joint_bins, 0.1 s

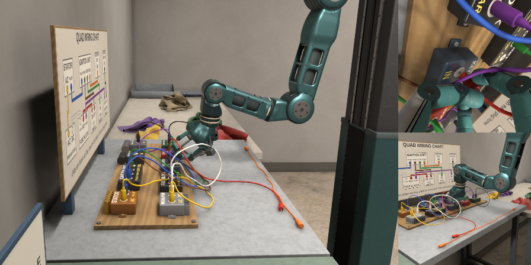R joints -5 5 103 -4 -103 14, 514 -3 945, 70 -16 -70, 69 -10 72, 17, tips 0 15 131, 16 9 152, -15 9 152. Torso joints 811. Base. Camera 551 1150 1310, -10 -97 -24, -100 9 3

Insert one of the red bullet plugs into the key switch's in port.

128 128 128 128 128 128 29 128 127 129 128 128 128 128 128 128 128 128 128 128
